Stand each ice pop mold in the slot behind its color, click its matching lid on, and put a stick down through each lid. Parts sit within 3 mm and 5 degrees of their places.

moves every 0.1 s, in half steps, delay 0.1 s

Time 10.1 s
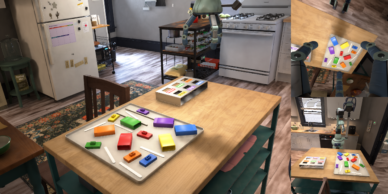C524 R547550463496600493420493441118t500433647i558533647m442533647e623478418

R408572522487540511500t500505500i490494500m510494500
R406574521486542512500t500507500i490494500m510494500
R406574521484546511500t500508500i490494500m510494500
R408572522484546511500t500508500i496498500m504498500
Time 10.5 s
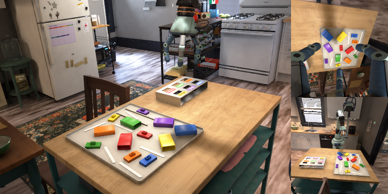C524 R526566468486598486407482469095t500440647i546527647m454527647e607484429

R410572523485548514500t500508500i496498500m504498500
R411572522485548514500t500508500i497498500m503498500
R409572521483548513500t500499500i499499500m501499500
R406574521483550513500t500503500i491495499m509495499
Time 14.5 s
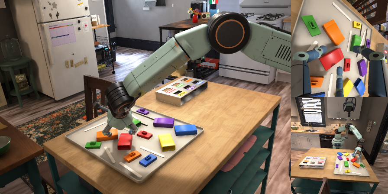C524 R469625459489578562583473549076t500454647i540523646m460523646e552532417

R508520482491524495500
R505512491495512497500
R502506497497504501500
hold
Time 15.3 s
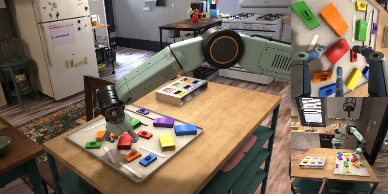C524 R472631456503582557589472536076t500454647i540523646m460523646e548542416

R502536501501500498500t500506500i495497500m505497500
R500520500t500512500i490494500m510494500
Rt500512500i490494500m510494500
R500500500t500502500i497498500m503498500
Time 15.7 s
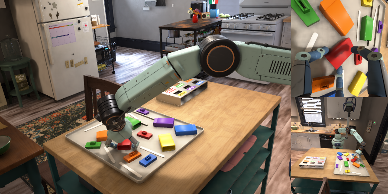C524 R472637456504582558588470536062t500462647i534520647m466520647e547547416

Rt500501499i499499499m502498499
hold
R500498500t500504499i497499499m504497499
R499488497507500500500i498499500
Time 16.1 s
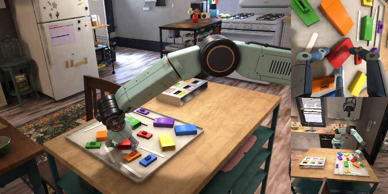C524 R472637456504582557588470536058t500463646i531518646m467519646e547547416

R500476496517500498500m503497500
R500460493527500497500
R501450491533500499500
R500442488540500498500
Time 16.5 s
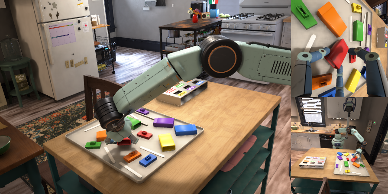C524 R472630456505572569588464531056t500464646i530517646m468520647e547547413

R499440490543500498500
R499438490543500498500
R501444491539500497500
R500456496532500498500
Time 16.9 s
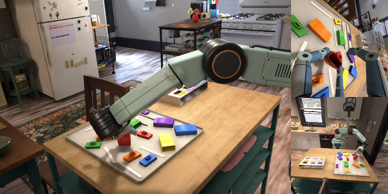C524 R472617454505548587588456519056t500464646i529517646m468520647e546548405

R500468496524500498500
R499482497514500499500
R500492500507500500500
R500496500
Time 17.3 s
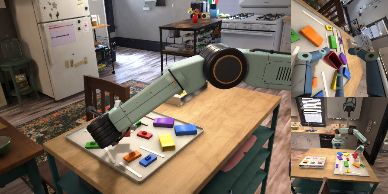C524 R472610453505535594587453513056t500464646i529517646m468520647e546550402

hold
hold
hold
R514486531495498492500t500506499i496498499m507493498
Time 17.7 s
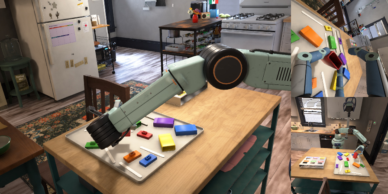C524 R472610453506534594587452512056t500464646i529517646m468520647e546551402

R529474566489494487500t500507499i494496499m509492498
R541474592482488483500m509492497
R548480605477484480500t500507498i496498499
R549484606473480482500
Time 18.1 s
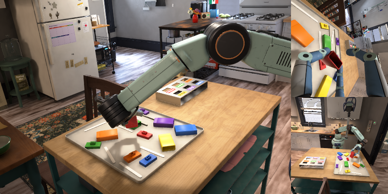C524 R478606468503542591580445523051t500464647i524514645m469519647e549537410

R550486608469476486500m506492497
R552486609467474492500
R552486609469472498500
R552486612471470502500
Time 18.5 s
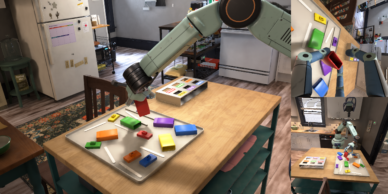C524 R489604491492561579569446548050t500464646i523514644m469520646e561518425

R552486609475468506500t500507499m506490498
R551488607480468511500
R552488609485468514500
R550490608490470517500
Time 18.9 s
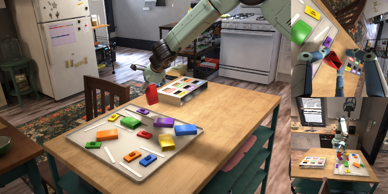C524 R500601515472572563557460572050t500464647i523514644m469519646e577506440

R549490603493472519500
R536492577498480515500
R523492551501486510500
R515496534500490507500
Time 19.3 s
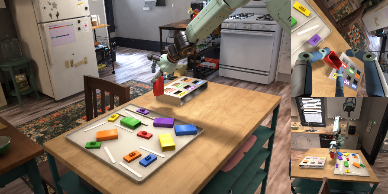C524 R508599534453570554547469582050t500464647i523514644m468519646e588504452

R514496531502492508500
R516496535503494506500
R518498541505494508500
R529498561506490513500
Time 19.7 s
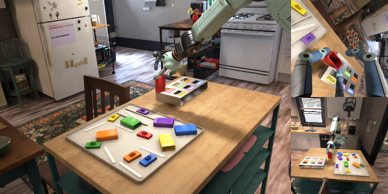C524 R511598541446566552544470585050t500464647i523514644m468519646e591505456

R541496584510484518500
R548498600515484518500
R548506600516488516500
R535518571510494511500
